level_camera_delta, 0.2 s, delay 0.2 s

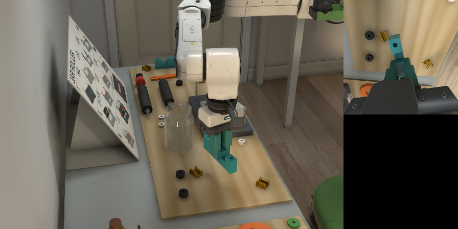R 96 693 927, 0 100 0, 89 0 46, 17. Base. Camera 796, -1 54 84, 100 3 0

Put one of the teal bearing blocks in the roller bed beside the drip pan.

R513451574501438500492 B500500500
